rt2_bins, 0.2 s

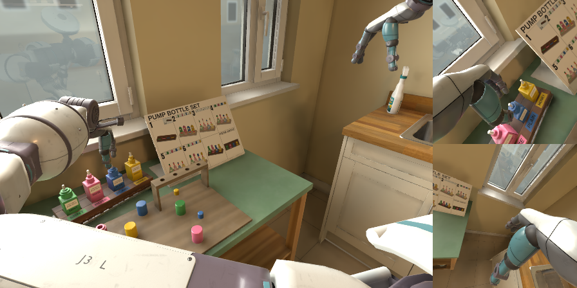R 706 -281 1320, 0 0 -100, 100 0 0, 119, tips 21 -14 152, 30 130 154, 6 130 155. L 853 596 1016, 5 1 -100, -100 -4 -5, 47, tips 22 -24 153, 34 -91 155, 8 -92 155. Base. Camera 36 400 1455, 86 -21 -46, -24 -97 -2

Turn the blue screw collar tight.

0 128 128 128 128 128 128 0 128 128 128 128 128 128 128 128 128 127 127 127 127 127 140 154 128 128 128 128 128 128 128 128 128 128 128 128
